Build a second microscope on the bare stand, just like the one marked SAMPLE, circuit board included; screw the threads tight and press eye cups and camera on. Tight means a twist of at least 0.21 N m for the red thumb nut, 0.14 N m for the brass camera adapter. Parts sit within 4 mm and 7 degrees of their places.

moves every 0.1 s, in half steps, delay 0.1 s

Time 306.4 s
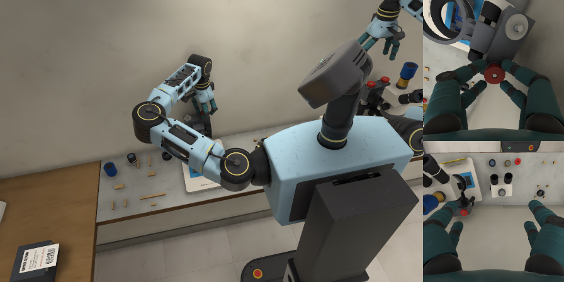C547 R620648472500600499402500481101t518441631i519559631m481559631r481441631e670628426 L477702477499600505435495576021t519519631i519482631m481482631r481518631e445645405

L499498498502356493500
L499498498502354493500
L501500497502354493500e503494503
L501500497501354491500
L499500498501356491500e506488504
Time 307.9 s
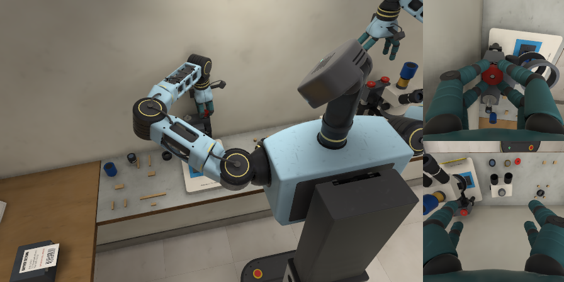C547 R620648472500600499402500481101t518441631i519559631m481559631r481441631e670628426 L477702477499600505524505403009t519512631i519487631m481484631r481513631e445642404

L501498497500640506500t500478488i500534478m500536479r500466478e501504504
L501498497501644508500t500473482i500541466m500542467r500460466
L502496495501646508500t499478486i500537470m500537471r500462469
L502496495499646509500t498484490i500533475m500530477r500466474
L502496493499646509500t498488494i500529480m500526482r500470479e501504504
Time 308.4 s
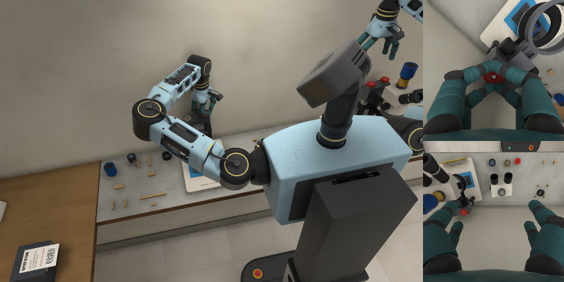C547 R620648473500600499402500481101t518441631i519559631m481559631r481441631e670628426 L477702478500600506434504425000t521500624i519495628m481496627r481506629e445643404

L502498493499646509500t498493497i500526483m500520487r500473483
L502498493499646509500t498496500i500522487m500514492r500478487
L500500494499646509500t498499501i500518490m500510495r500482490
L500500494499646509500t498502502i500514493m500505497r500487493e502504506
L500500494501646508500t498504503i500510495m500502499r500491495
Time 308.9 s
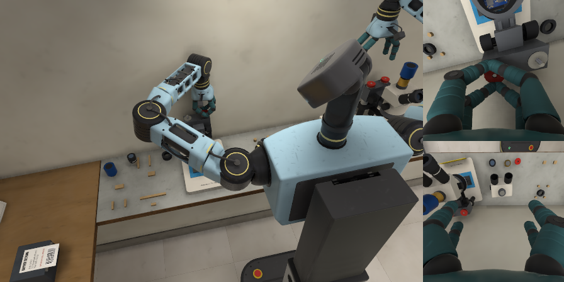C547 R620648472500600499402500481101t518441631i519559631m481559631r481441631e670628426 L477702478500600505400499507000t521499625i519492630m481499627r481507630e445645405

L498500494501646508500t498506504i500508496m500499501r500494497
L499502496501646508500t498507504i500506497m500497502r500496498
L499502496499644509500t499507504i500505497m500496502r500496498e501504504
L499502498499644509500t499511505i500500499m500491503r500501500
L497502499500596504500t499516505i500494500m500486504r500507501
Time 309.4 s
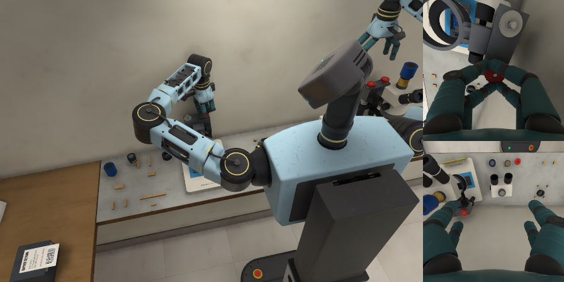C547 R620648472500600500402500481101t518441631i519559631m481559631r481441631e670628426 L477702477499600505463495593000t521501626i519490631m481498627r481509630e444646405

L498502501500510500500t499517505i500493500m500484504r500509501
L499502503502428495500t499518504i500494500m500488502r500510500e500498500
L500504504502378493500t498517504m500494501r500510501
L498506505502360493500t498516503m500498500r500510501
L498504501501354491500t497506501r500506501e503492501
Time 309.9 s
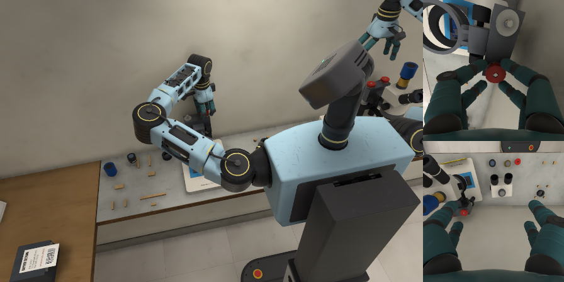C547 R620648472500600499402500481101t518441631i519559631m481559631r481441631e670628426 L477702477499600505452495588022t520520631i519483631m481482631r481518631e445646405

L500498496502354493500t499497500r500500501
L502496493502354493500t500494500r500498500
L502496495501356491500r500497500e503494501
L499498498501356491500
L500500500501356491500
